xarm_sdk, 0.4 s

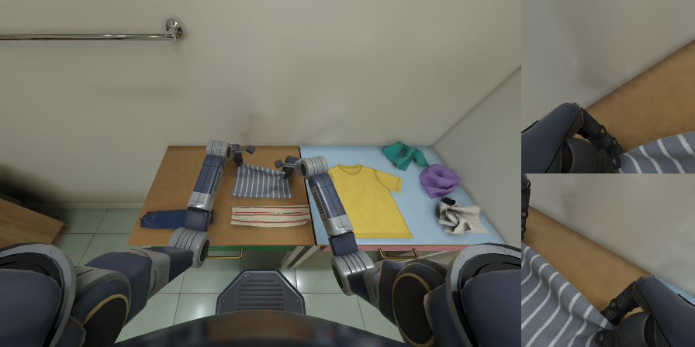R 550 -108 816, 0 20 -98, 100 0 0, 0, tips 15 36 125, 25 48 125, 8 49 126, -10 43 56, -22 41 51. L 617 101 817, 0 -12 -99, -100 -1 0, 0, tips 15 -38 126, 24 -50 126, 6 -50 126, -10 -43 56, -22 -42 51. Base. Head 0 54. Camera 106 0 1448, 58 0 -82, 0 -100 0
right.set_servo_cartesian([550.1, -108.5, 815.8, 180.0, -11.8, 90.0])
right.set_gripper_position(0)
right.move_thumb(14.7, 36.3, 125.3)
right.move_index(24.5, 47.9, 125.0)
right.move_middle(7.7, 49.0, 126.3)
right.move_ring(-10.0, 42.9, 55.8)
right.move_little(-21.6, 41.4, 50.8)
left.set_servo_cartesian([616.8, 100.8, 817.4, -179.9, -6.8, -89.6])
left.set_gripper_position(0)
left.move_thumb(15.1, -38.2, 125.7)
left.move_index(24.3, -49.8, 125.6)
left.move_middle(6.2, -50.1, 126.0)
left.move_ring(-9.9, -43.1, 55.8)
left.move_little(-21.8, -41.9, 51.2)
base.move(0.0, 0.0, 0.0)
head.move(0.1, 54.5)

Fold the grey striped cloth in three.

right.set_servo_cartesian([555.3, -108.0, 805.3, 181.0, -7.6, 89.9])
right.move_thumb(15.8, 49.4, 121.6)
right.move_index(22.4, 42.6, 122.8)
right.move_middle(6.0, 42.1, 122.7)
right.move_ring(-10.2, 43.2, 55.5)
right.move_little(-21.2, 41.3, 50.8)
left.set_servo_cartesian([621.3, 101.1, 806.3, -180.0, -5.1, -89.6])
left.move_thumb(15.5, -52.9, 120.6)
left.move_index(22.8, -43.9, 122.9)
left.move_middle(5.8, -43.5, 122.9)
left.move_ring(-10.0, -43.4, 55.6)
left.move_little(-21.1, -41.1, 51.8)
base.move(0.0, 0.1, 0.0)
head.move(0.0, 54.5)
